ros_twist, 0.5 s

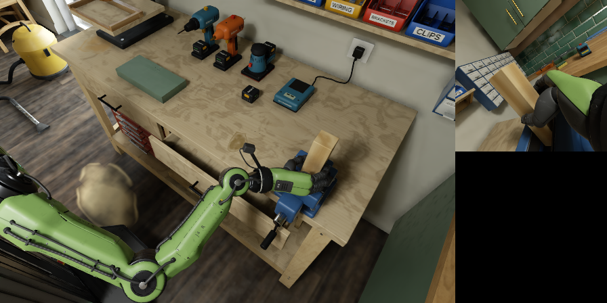R 611 -626 1071, 96 -12 -27, -8 -99 15, 39, tips 15 17 125, 21 73 125, 4 71 125, -12 69 122. Camera 163 -702 1651, 47 38 -80, 63 -78 -1

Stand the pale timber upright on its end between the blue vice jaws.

twist: {linear: {x: 0.001, y: 0.000, z: -0.011}, angular: {x: 0.00, y: 0.01, z: 0.01}}
gripper: {position: 0.025}
thumb: {thumb_x: -0.004, thumb_y: -0.020, thumb_z: 0.014}
index: {index_x: 0.002, index_y: 0.013, index_z: 0.007}
middle: {middle_x: -0.001, middle_y: 0.007, middle_z: 0.004}
ring: {ring_x: -0.001, ring_y: 0.003, ring_z: 0.001}
